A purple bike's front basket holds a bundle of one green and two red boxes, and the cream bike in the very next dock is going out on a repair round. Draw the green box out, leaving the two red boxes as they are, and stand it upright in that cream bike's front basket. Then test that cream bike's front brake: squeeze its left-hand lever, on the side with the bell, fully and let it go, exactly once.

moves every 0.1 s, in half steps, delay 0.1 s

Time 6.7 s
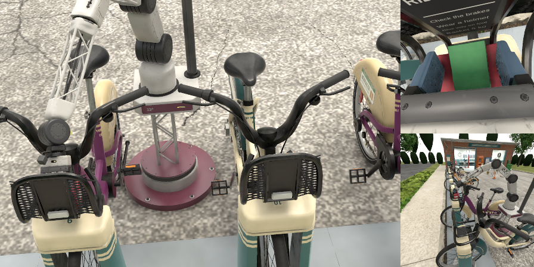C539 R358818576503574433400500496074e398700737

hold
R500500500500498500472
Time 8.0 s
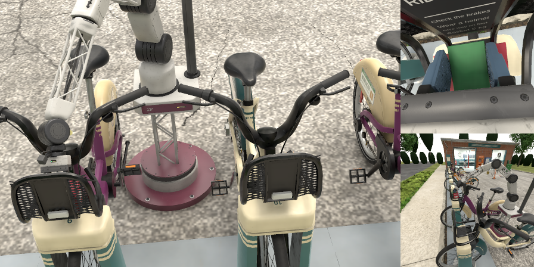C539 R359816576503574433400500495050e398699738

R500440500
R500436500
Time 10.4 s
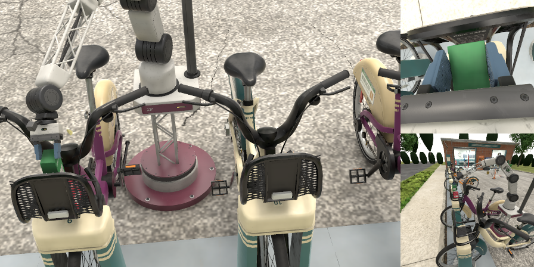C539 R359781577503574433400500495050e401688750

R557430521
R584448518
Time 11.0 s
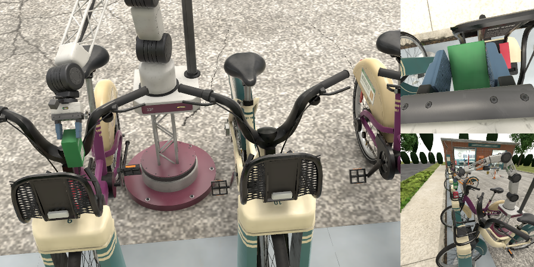C539 R385766582503574433400500495050e414679762

R611500505
R611500505
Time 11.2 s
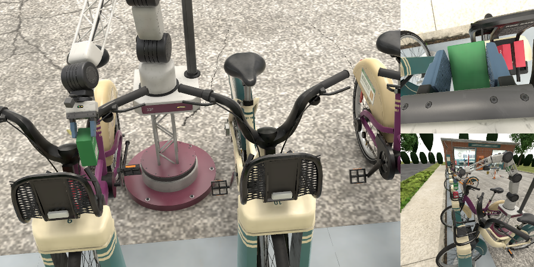C539 R394766583503574433400500495050e416679762

R611498505
R611500505
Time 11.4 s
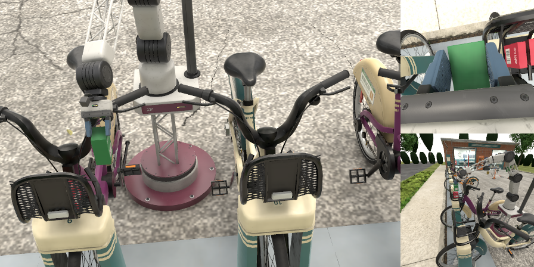C539 R409766583503574433400500495050e422677764

R611500507
R611500507
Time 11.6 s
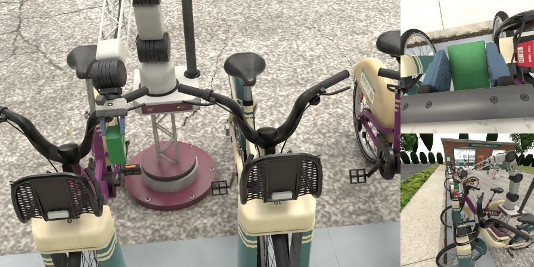C539 R421766584503574433400500495050e426677765

R611498505
R611500505
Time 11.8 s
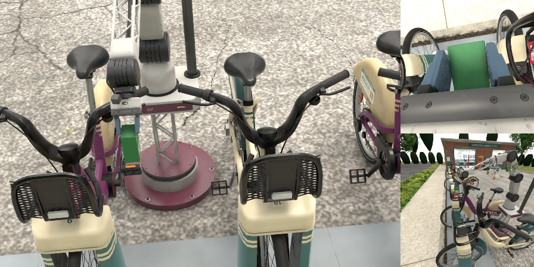C539 R433766585503574433400500495050e429677766

R611500505
R611500505
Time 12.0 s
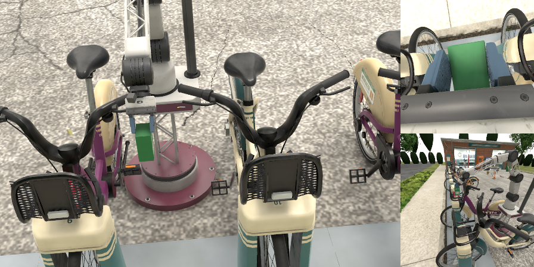C539 R442766585503574433400500495050e431677766

R611500505
R611500505
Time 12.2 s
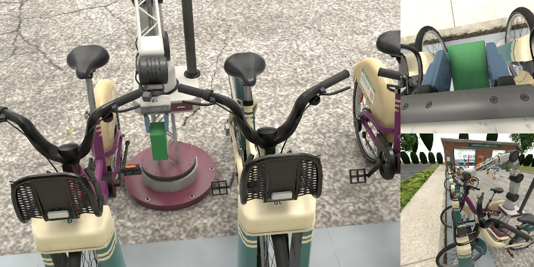C539 R457766586503574433400500495050e437677765

R609500505
R609500507e536500491
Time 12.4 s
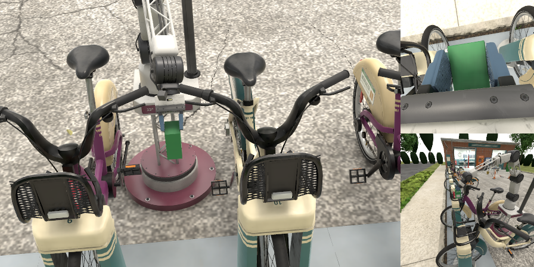C539 R469766586503574433400500495050e440678765

R611498507
R611498505
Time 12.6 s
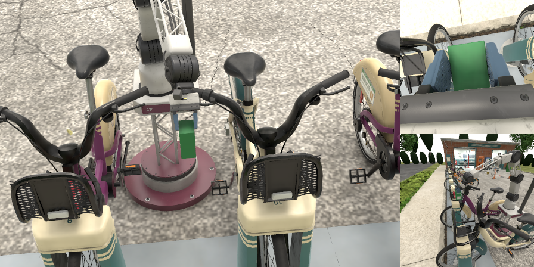C539 R480766587503574433400500495050e445678764

R611500505
R611500507
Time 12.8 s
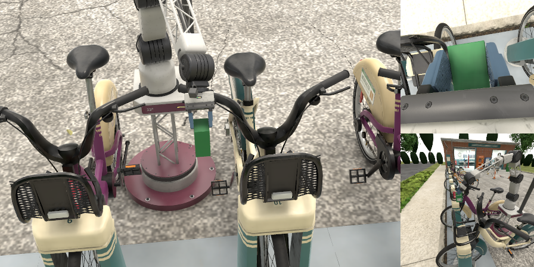C539 R492766587503574433400500495050e449679762

R611500505
R611502505
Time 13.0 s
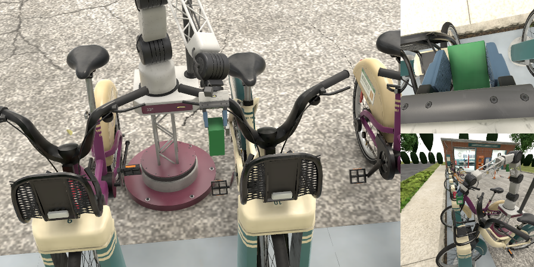C539 R504766588503574433400500495050e453680761

R611498505
R609500507
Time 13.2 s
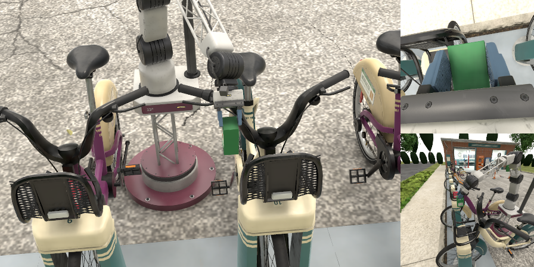C539 R516766589503574433400500495050e458682759

R609510505
R607520502
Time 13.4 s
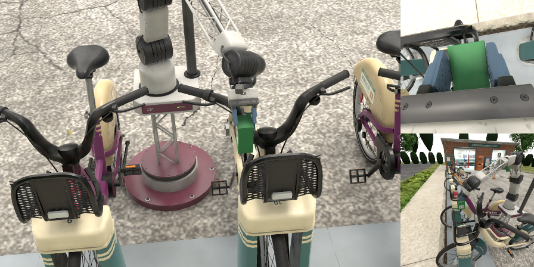C539 R528766589503574433400500495050e463684757

R598540501
R584562498
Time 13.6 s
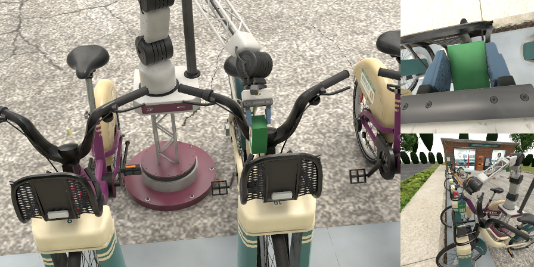C539 R537768589503574433400500495050e466686756

R560584495500498500500
R538598491
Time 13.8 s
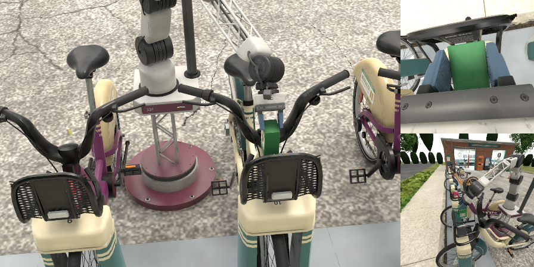C539 R548777589503574433400500495050e473692750

R518608489
R506610489
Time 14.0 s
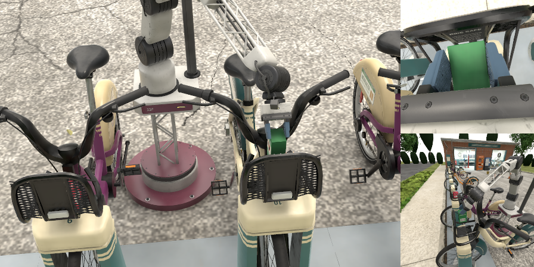C539 R551785588504574433400500495050e475694749

R500602490
R500598490
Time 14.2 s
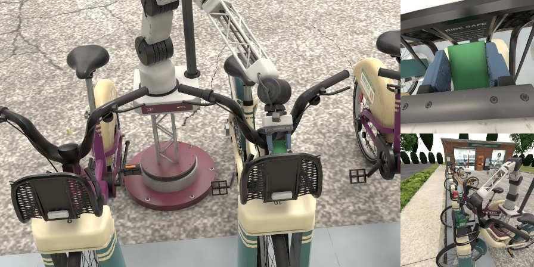C539 R552799587504574433400500495050e478700743

R499578494
R501558496
